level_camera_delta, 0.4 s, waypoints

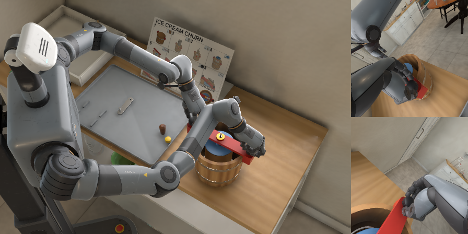R 247 1338 869, -1 100 1, 89 1 -45, 26, tips 16 24 124, 25 67 124, 6 67 124, -13 42 57. L 37 1331 1004, 0 100 1, -58 -1 82, 26, tips 18 -24 124, 25 -66 124, 6 -67 124, -13 -42 57. Base. Camera 1572, -2 79 61, 100 2 0

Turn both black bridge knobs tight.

R501500500500409500509t500495500i500504500m500505500r500500500 L502502500500410500508t500504500i500496500m500495500r500501501 B500500500
